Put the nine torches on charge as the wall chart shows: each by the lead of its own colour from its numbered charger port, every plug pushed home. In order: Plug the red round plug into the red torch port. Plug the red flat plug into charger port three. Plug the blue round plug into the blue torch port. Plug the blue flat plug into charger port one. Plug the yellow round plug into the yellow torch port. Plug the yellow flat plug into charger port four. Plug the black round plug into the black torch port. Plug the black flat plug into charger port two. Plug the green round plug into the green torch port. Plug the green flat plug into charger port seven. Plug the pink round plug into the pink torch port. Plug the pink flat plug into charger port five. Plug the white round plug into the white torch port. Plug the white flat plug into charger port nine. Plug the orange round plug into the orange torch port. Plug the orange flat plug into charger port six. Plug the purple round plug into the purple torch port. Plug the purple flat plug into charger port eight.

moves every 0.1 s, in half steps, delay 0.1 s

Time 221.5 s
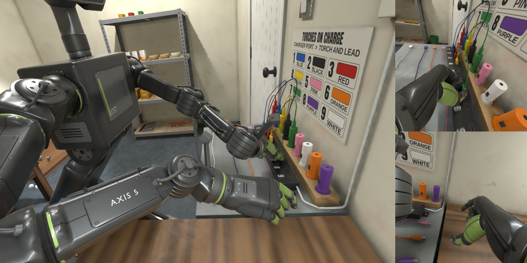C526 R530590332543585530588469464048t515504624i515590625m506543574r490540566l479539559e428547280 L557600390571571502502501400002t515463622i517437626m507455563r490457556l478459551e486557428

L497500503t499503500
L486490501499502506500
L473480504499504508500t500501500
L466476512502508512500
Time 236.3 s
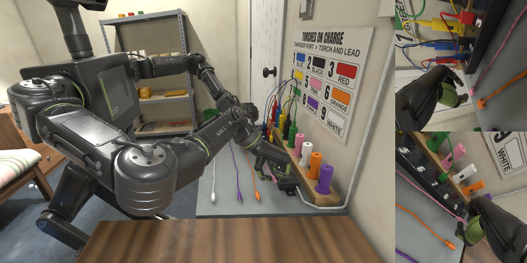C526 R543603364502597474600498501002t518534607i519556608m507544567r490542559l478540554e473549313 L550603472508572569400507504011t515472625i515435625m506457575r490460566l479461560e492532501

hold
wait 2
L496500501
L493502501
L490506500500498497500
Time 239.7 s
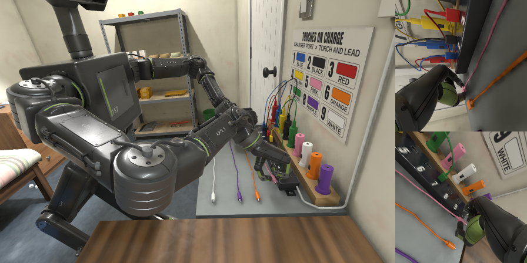C526 R543603364502597475600498501002t518534607i519556608m507544567r490542559l478540554e473549313 L549608472509571570400509503003t512466624i515439626m506456568r490460560l479460555e493537499

L494484502
L496470498t502489497m500500497l500499498
L498458494t501491498i501511497m500500497r500499498e501478502
L498460494t501494499i500508498m500499498r499498499e503478497
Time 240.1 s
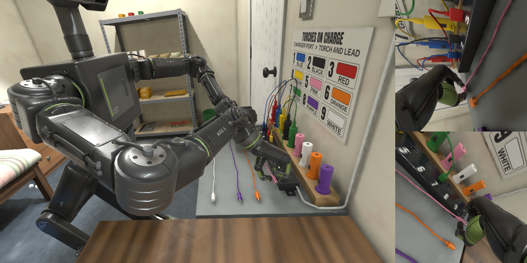C526 R543603364502597474600498501002t518534607i519556608m507544567r490542559l478540554e473549313 L548606472508571570400508504004t513467624i516440626m506456565r490459558l478459552e492535501

L498468494m500499501r499499501l500500501e503480497
L499484496m500500502e502492499
Lr500500502l501501502
L497498500
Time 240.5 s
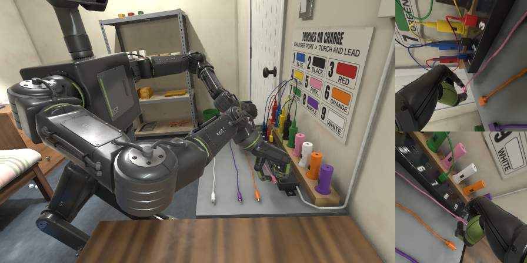C526 R543604364502597474600498501002t518534607i519556608m507544567r490542559l478540554e473549313 L548600471508571570400508503005t513468625i515440626m507456565r490458558l478459552e493531501

L497498500
L497498500
L498504501
L498512501t501492498m500500501
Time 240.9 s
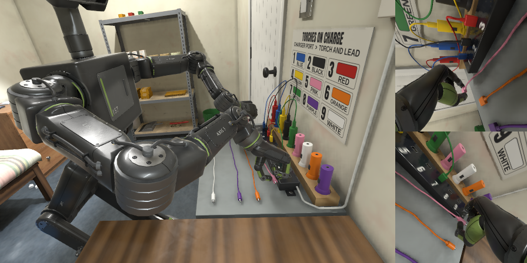C526 R543603364502597474600498501002t518534607i519556608m507544567r490542559l478540554e473549313 L548600471508571570400508503005t513468625i515440626m507456565r490458559l479460554e493531501

L498522504
L497528505
L495528504
L498520501
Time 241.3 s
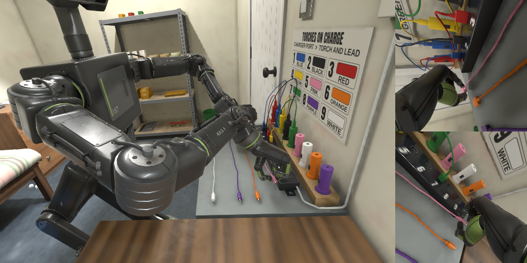C526 R543603364502597474600498501002t518534607i519556608m507544567r490542559l478540554e473549313 L548605472508571570400507503005t512468625i515440626m507456566r490458559l479460554e493534501

L498512501
Rt500503499 L497508500
hold
hold
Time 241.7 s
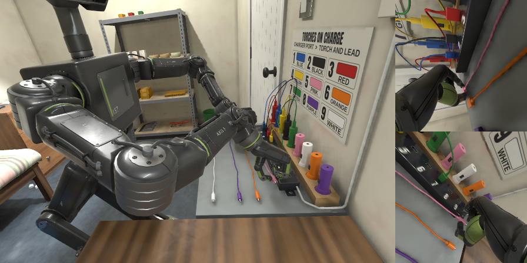C526 R543603364502597474600498501002t518534607i519556608m507544567r490542559l478540554e473549313 L548608472508571570400508503005t512468625i515440626m507456566r490458559l479460554e493536500

hold
Lt501496499i501504499
Lt500501500i500501500
Lt500502500i500498500
Lt500504500i499496500
Lt501505499i499494499m500500502r500500502l500500502
Lt502503499i499496499m500499503r500500503l500501502
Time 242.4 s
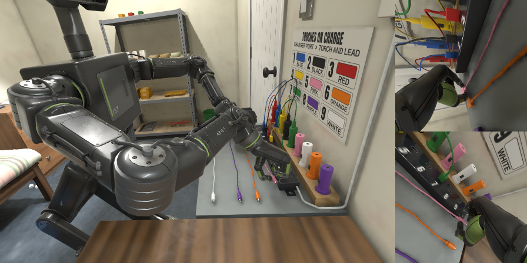C526 R543603364502597474600498501002t517534607i519556608m507544567r490542559l478540554e473549313 L548608472508571570400508503008t512470625i515439626m507456566r490458559l479460554e493536500

Lt502500500m500499504r500500503l500502503
Lt502499500i500501500l501501503
L498500501t503498500i500501500r500500502l501501502
L498506501m499500502r500500502l500500502
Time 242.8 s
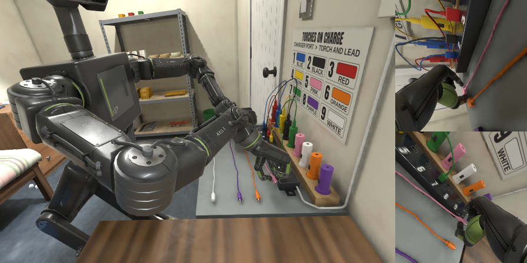C526 R543603364502597474600498501002t517534607i519556608m507544567r490542559l478540554e473549313 L548608472508571570400508503013t513473624i515435625m507455570r490458562l479461557e493536500

L497508500t504498500
Lr500501501
L498506501t506499501m500500501r500501501l500499501
Lt507499501
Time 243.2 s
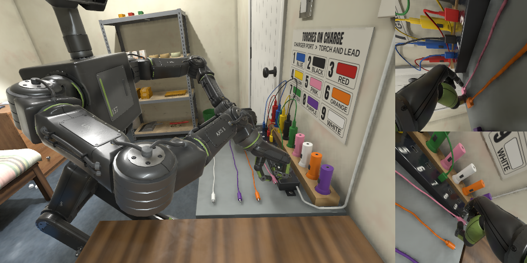C526 R543603364502597475600498501002t517534607i519556608m507544567r490542559l478540554e473549313 L548609472508571570400508503012t511472624i515435625m506455572r490459565l478461559e493537500

L498506501500500500500t508499501m500501501r500501501
Lt505493500i501505500m500501502r500501501l501500500
Lt504493500
Lt504492500i500506500
Lt504492500i501507500
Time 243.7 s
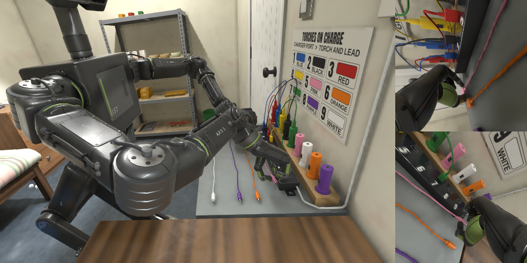C526 R543603364502597475600498501002t517534607i519556608m507544567r490542559l478540554e473549313 L548608472508571570400507503008t511470625i515437626m506456574r490460566l479461559e493537499

Lt504497499
Lt504493498i501507498
Lt504489497i502510496m500500497r500499498l500500498
Lt504485496i502513495r500500497
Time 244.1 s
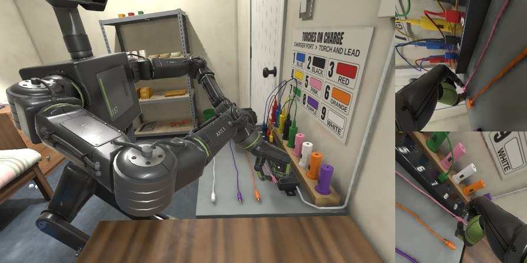C526 R543603364502597475600498501002t517534607i519556608m507544567r490542559l478540554e473549313 L549608472508571570400508503005t512468625i515439627m506456574r490460566l479461559e493537499

Lt504487496m500500497r500500497l501500497
Lt504487496i502515495m500500497r500500497
Lm500500497r500500497l501499498
Lm500500497r500500497l500500498
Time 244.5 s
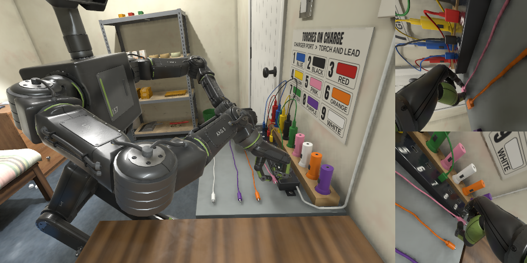C526 R543603364502597475600498501002t517534607i519556608m507544567r490542559l478540554e473549313 L549608472508571570400508503003t512466624i515439626m506456570r490460562l479461556e493537499

L495500504
L494492502m500500497r500499497l500500498
L497478500
L499464496t502491498i502511497m500500497r500499498l500499498e501480502
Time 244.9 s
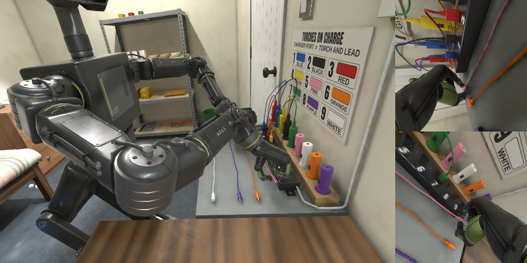C526 R543604364502597474600498501002t517534607i519556608m507544567r490542559l478540554e473549313 L548608472508571570400507503003t513466624i515439626m506456567r490459559l479460554e493536500

L496458493t501494499i501508498m500500497r499499499e505472496
L496462493m500500499e503480497
L498474494t501492498i501507498m500500501r500499501l500500501
hold
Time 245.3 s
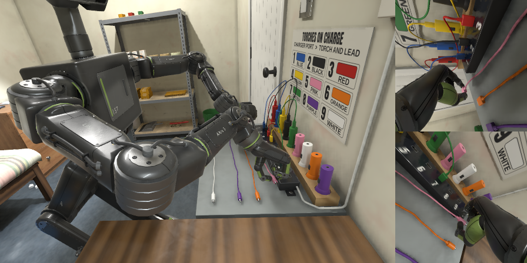C526 R543604364502597474600498501002t517534607i519556608m507544567r490542559l478540554e473549313 L548600471508571570400508503005t513468625i515440626m506456564r490459557l478459552e493532500

hold
hold
R497486503503502497500t501504498 L493486495t501490497i501509497
R495474507506504495500i501496498m500500499r500500499l501501499 L490474490500498500500t501489497i501510497l500499499
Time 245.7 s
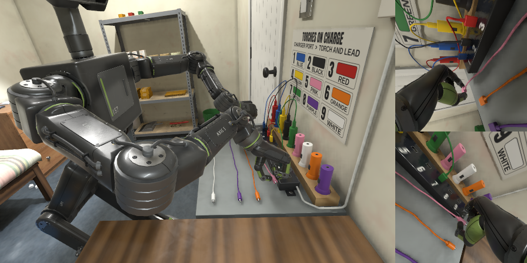C526 R543603364502597475600498501002t517534607i519556608m507544567r490542559l478540554e473549313 L548599471508571570400507503004t513467625i516440626m506456566r490458559l478460553e493531501

R495460512512508490500t501505497m500500498l501501498 L485462489497496500500m500500499r500500499
R497456515520514486500r499500498 L484460487493496498500t502490497i502510497
R504462515523516484500 L488466489488492495500
R511474517524518483500e496506498 L492478494484488493500
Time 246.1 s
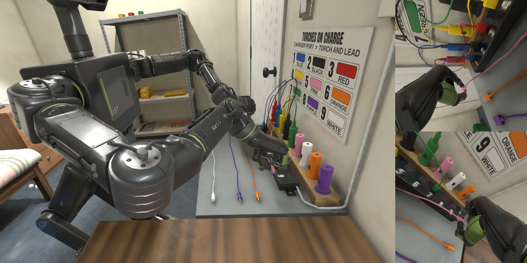C526 R543595368509598485599490492001t518534606i519556608m507544565r490542558l479541552e472548312 L545592468507573568400509501004t512467625i516440626m506456565r490458558l478459552e492529502

R514480517526518481500 L495486497481486492500
R516480516526518478500 L495488497480486491500
R514482514526518478500 L492488496480486491500
R514480517528518480500 L492488496480486491500
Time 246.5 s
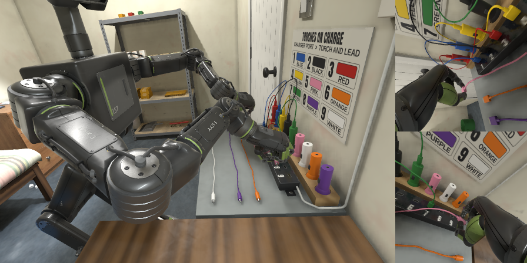C526 R547591372523597501595478476001t518535606i519556608m507544565r490542557l479541552e471551311 L544590467505582557402514489004t512467625i516440626m506456565r490458558l478459552e491528504

R514480517528518480500 L495488497481486492500m500499499r499499499l501500499
R514482517526518478500t500504499i500495498m500501499r500501499 L495488497481486492500
R513484515525518480500 L493488498480484491500e493494511
R513482515526518481500e501520514 L492488496480486491500e493496511
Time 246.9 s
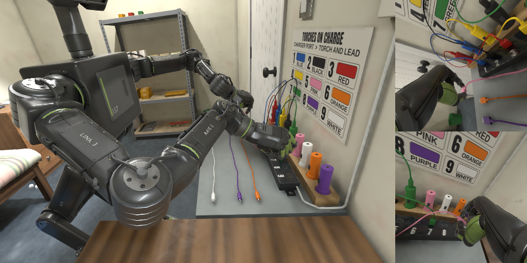C526 R551587376538591516586471459001t518534606i518556608m507545564r490543557l479541552e470556313 L543588466505590544404517476004t512467625i516440626m506455564r490457557l478459552e489529507

R514482517528518480500e501520517 L493486495480486491500
R514482517526518478500e499524521 L493488495481486492500
R514484517525520480500e499526524 L495488497481486492500
R514484517526520481500e502526527 L493490498480486491500
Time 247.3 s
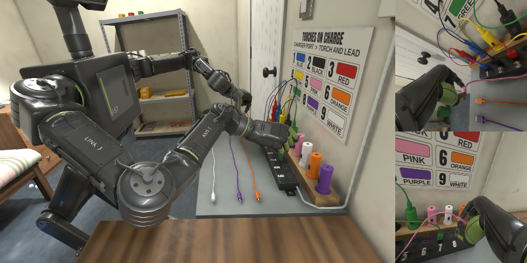C526 R555583380554580526575469442001t518534606i518556608m507545564r490543557l479541552e470560316 L542586464506595531409518464004t512467625i516440626m506455564r489457557l478459552e487528510

R514484517528518480500e502526527 L492488496480486491500
R514484517526518478500 L492488496480486491500
R514484517526518478500 L493488495480486491500
R515484519528518480500 L493490495481486492500
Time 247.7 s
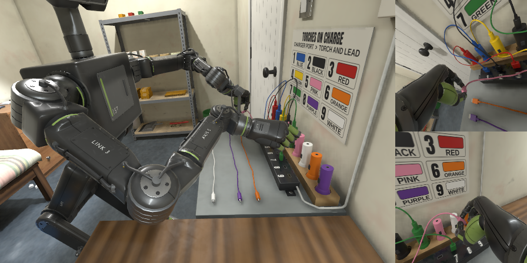C526 R560580384569565532561471426001t518534606i518556608m507545564r490543557l479541552e470566322 L541584463510598517414517451004t512467625i516440626m506455564r489457557l478459552e485529513

R514484520526518481500 L493490495481486492500
R514484520526518481500 L492488496480486491500
R515482519526518478500 L492488496480486491500
R514484520526518478500e507512546 L492490496480486491500
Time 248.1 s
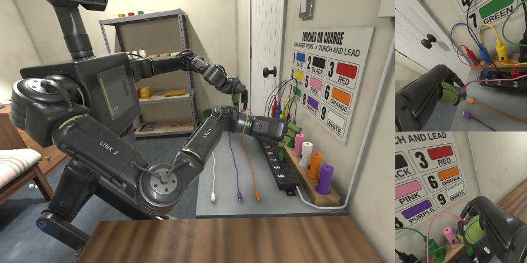C526 R564576388582547533547480414001t518534606i518556608m507545564r490543557l479541552e471571331 L540582462515599503421514441004t512467625i516440626m506455564r489457557l478459552e483530516

R517486520525518480500 L492490496480486491500
R522490521526518481500 L492490494481486492500
R533502525524518483500 L492490494481486492500
R538514528521514485500 L492490496480486491500
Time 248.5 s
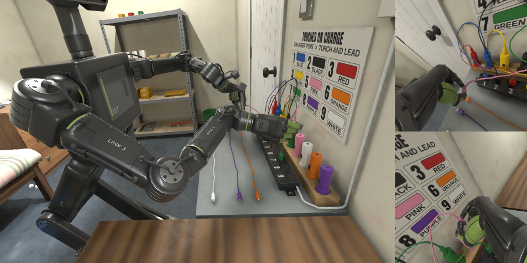C526 R569573393591529528532491406001t518534606i518556608m507545564r490543557l479541552e472574341 L539581461521597490428508431004t512467625i516440626m506455564r489457557l478459552e480532518

R535520523514510489500i501495497 L492488496480486491500
R525520515509508492500t501506498i502494496m500500499l500500499e511484542 L493490495481488492500
R512516505t501507497i502493495e514482520 L492492494485490494500
R502508499t501505498i501494496l500501499e508486504 L493494495492494496500
